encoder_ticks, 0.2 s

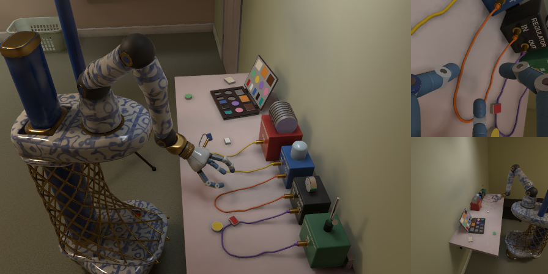R joints 35 45 11 136 -18 -53 50, 534 -139 77, 82 -6 -57, 23 -87 43, 56, tips 0 -36 146, 31 18 147, -31 18 147. Torso joints 589. Base. Camera 573 -1028 1002, -9 76 -65, 99 12 0
2445,2560,2169,3597,1847,1442,2612,56,0,-36,146,31,18,147,-31,18,147,589,0,0,2048

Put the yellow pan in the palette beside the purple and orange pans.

2516,2576,2150,3550,1762,1462,2647,55,0,-36,146,31,18,147,-30,17,147,589,0,0,2048
